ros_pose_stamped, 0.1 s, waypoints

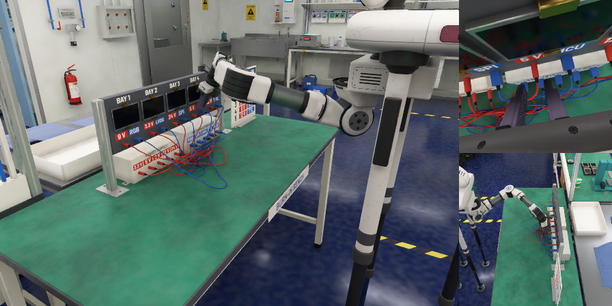R 884 -82 211, 50 0 -86, 3 -100 1, 26. Base. Camera 23 1029 587, 50 -77 -39, -84 -54 -1
pose: {position: {x: 0.8839, y: -0.0825, z: 0.2107}, orientation: {x: 0.965, y: 0.016, z: 0.260, w: 0.003}}
gripper: {position: 0.0258}
base: {forward: 0.0000, left: 0.0000, turn_left: 0.000}

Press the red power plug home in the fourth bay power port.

pose: {position: {x: 0.8909, y: -0.0817, z: 0.2028}, orientation: {x: 0.965, y: 0.008, z: 0.262, w: 0.006}}
base: {forward: 0.0001, left: -0.0002, turn_left: 0.000}
